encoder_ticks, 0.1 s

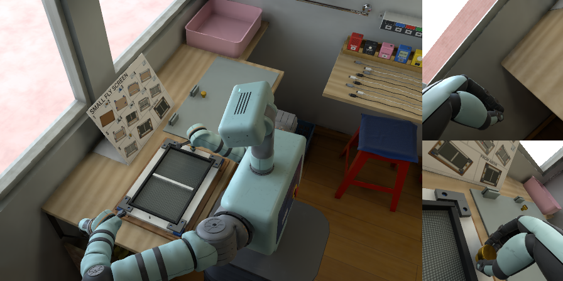R joints 9 14 -9 121 29 -134 112, 404 -300 62, 3 1 -100, 53 -85 0, 21, tips 13 21 104, 18 54 105, 3 55 105. L joints 81 71 -98 113 49 -57 105, 518 250 126, 9 0 -100, -100 1 -9, 0, tips 12 -35 104, 18 -42 105, 4 -41 105. Torso joints 288. Base. Camera -140 699 1384, 28 -60 -75, -91 -42 0
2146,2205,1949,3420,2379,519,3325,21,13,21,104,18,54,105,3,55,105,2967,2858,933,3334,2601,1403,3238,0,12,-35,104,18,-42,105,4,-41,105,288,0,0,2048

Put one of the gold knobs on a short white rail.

2203,2056,2025,3342,2275,390,3485,5,16,38,100,17,43,102,3,50,104,2967,2858,933,3334,2601,1404,3239,0,13,-39,103,18,-39,104,4,-40,105,288,0,0,2048
